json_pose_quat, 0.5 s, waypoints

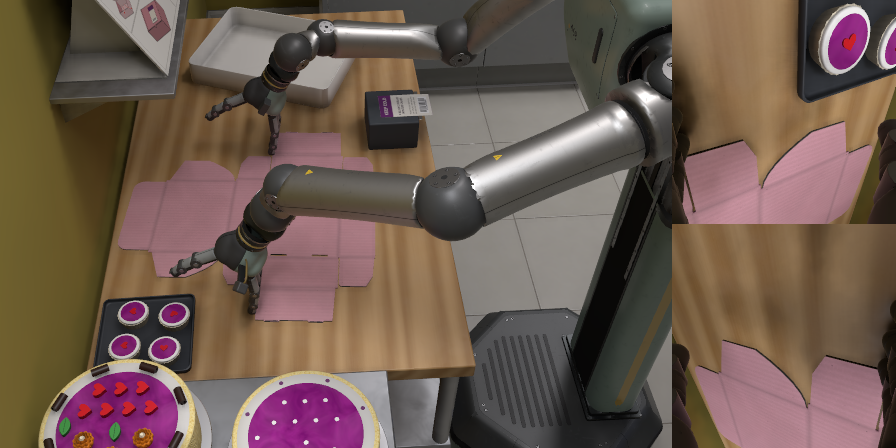R 734 -287 874, 51 -4 -86, -86 7 -51, 126, tips 0 -76 144, 23 76 146, 0 75 147, -23 76 146. L 769 150 874, 51 -5 -86, 86 -8 51, 126, tips 0 76 145, 23 -77 145, 0 -77 146, -23 -76 146. Base. Camera 578 1071 1992, -2 -69 -73, -100 5 -2
{"right": {"position": [0.734, -0.287, 0.874], "rotation": [0.180, -0.652, 0.709, -0.196], "gripper": 0.126, "thumb": [0.000, -0.076, 0.144], "index": [0.023, 0.076, 0.146], "middle": [0.000, 0.075, 0.147], "ring": [-0.023, 0.076, 0.146]}, "left": {"position": [0.769, 0.150, 0.874], "rotation": [0.198, 0.711, 0.650, 0.178], "gripper": 0.126, "thumb": [0.000, 0.076, 0.145], "index": [0.023, -0.077, 0.145], "middle": [0.000, -0.077, 0.146], "ring": [-0.023, -0.076, 0.146]}, "base": [0.000, 0.000, 0.000]}

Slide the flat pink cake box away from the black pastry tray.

{"right": {"position": [0.721, -0.268, 0.868], "rotation": [0.177, -0.637, 0.724, -0.198], "thumb": [0.000, -0.076, 0.145], "index": [0.023, 0.075, 0.146], "middle": [0.000, 0.076, 0.145], "ring": [-0.023, 0.077, 0.146]}, "left": {"position": [0.774, 0.168, 0.869], "rotation": [0.203, 0.725, 0.633, 0.178], "thumb": [0.000, 0.075, 0.146], "index": [0.023, -0.074, 0.147], "middle": [0.000, -0.075, 0.146], "ring": [-0.023, -0.074, 0.146]}, "base": [-0.001, 0.000, 0.000]}
